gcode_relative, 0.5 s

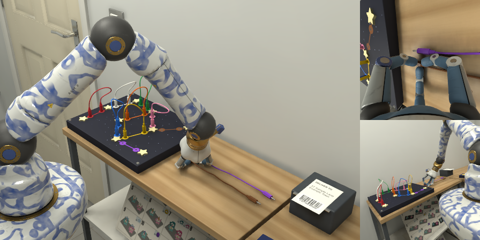R 540 -104 7, 33 48 -82, -47 -67 -58, 11, tips 0 -15 133, 11 5 133, -13 6 133. Base. Camera -247 -901 788, 59 64 -50, 72 -69 -2

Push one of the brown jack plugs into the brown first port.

G91 G1 X-0.3 Y0.4 Z3.1 A0.0 B0.0 C0.0 S0.0
M100 (thumb) 0.0 4.1 -1.8
M100 (index) -6.5 -3.2 -2.9
M100 (middle) 5.8 -3.6 -2.9
